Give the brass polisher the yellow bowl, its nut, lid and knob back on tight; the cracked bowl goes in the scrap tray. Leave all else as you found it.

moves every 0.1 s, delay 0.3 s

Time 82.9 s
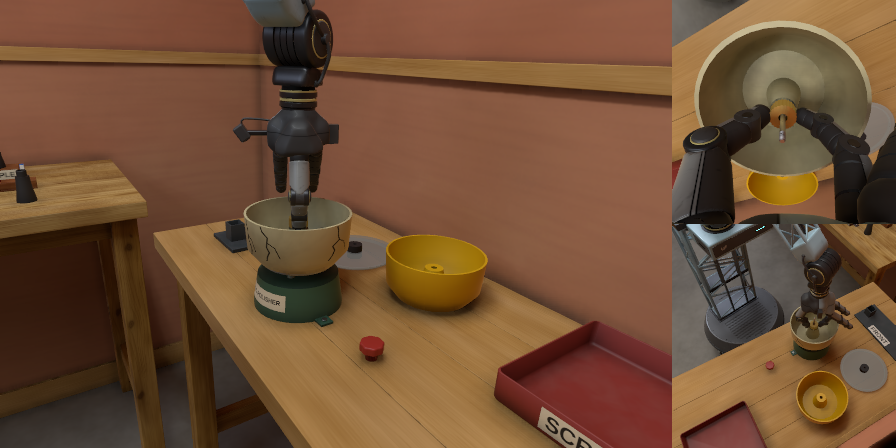C520 R486564435500600500481500598026t500473677i530626656m500522680r470626656e441417362

R500500500500449501500t500504497m500489496
R501500500500449501500t500505496m500486495e521512481
R501500500500450500500t500508495m500483494
R501499500501450500500t500510495m500481493
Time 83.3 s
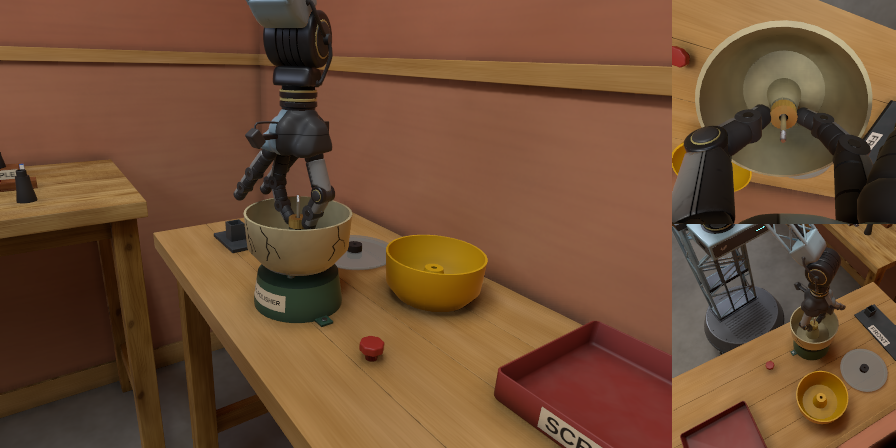C520 R486564435500600500422500562026t500474677i530626656m500523680r470626656e448420355

R501499500500450500500t500511496
R501498500500450501500
R501498501500451500500
R501498501501456500500
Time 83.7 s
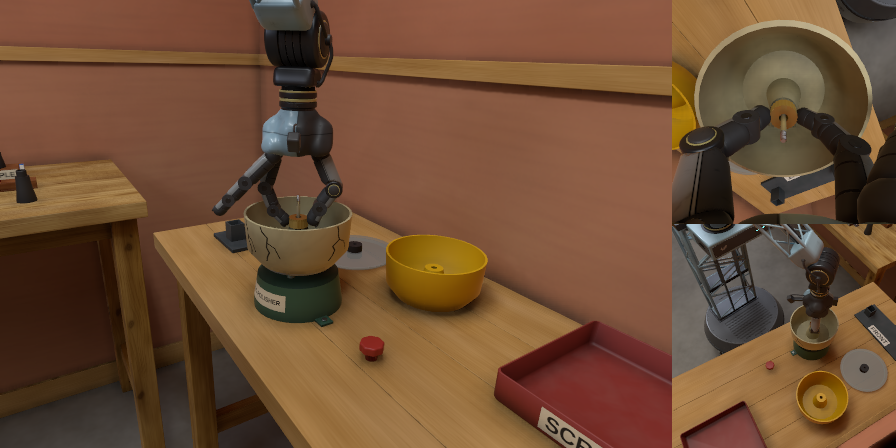C520 R486564435500600500400500496026t500473675i530626656m500523679r470626656e456425348

R501498501500463500500t500502502m500492498
R501499501500478500500t500504503m500488497
Rt500505503m500484495
Rt500507502m500482494
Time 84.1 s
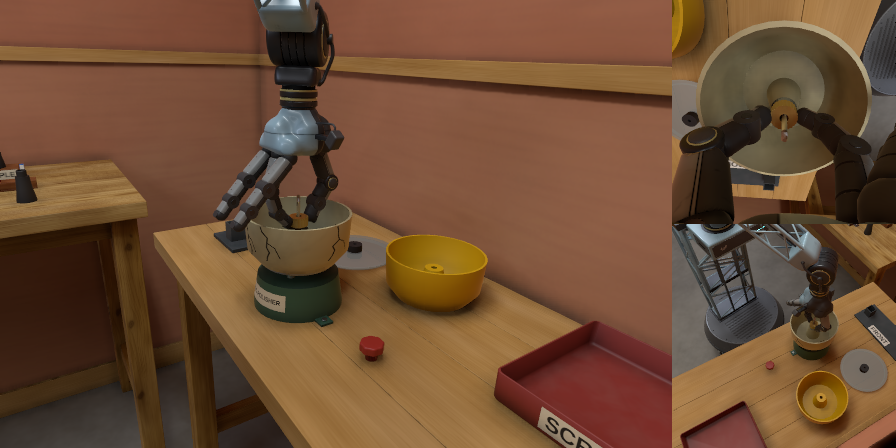C520 R486564435500600500425500434025t500474675i530626656m500523679r470626656e462430342

Rt500508499m500481493
Rt500509496m500481493
R500494500e500499496
R500482500500500500500
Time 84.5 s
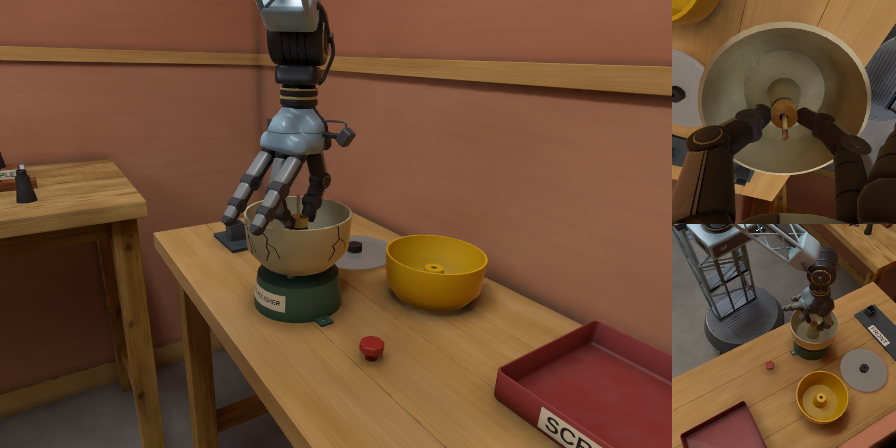C520 R487563435500600500440500420026t500474679i530626656m500524680r470626656e464432340

R500469500t500501497m500493498
R500460501t500503495m500490497
R503461506500502500500t500505494m500486496
R508470514500503500500t500508493m500483494
